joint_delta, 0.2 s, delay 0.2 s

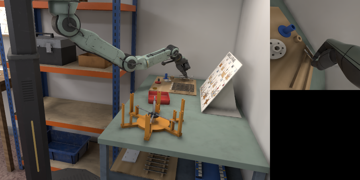R joints -6 52 53 11 -54 -52, 934 114 57, 44 -25 -86, 67 73 13, 0, tips 19 46 148, 22 66 150, 8 54 77, -13 51 68. Torso joints 539. Base. Camera -109 -1154 470, 42 85 -32, 90 -43 3

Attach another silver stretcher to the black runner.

R500503506499491502500t502513496i502488495m500500500r500500500 B500500500
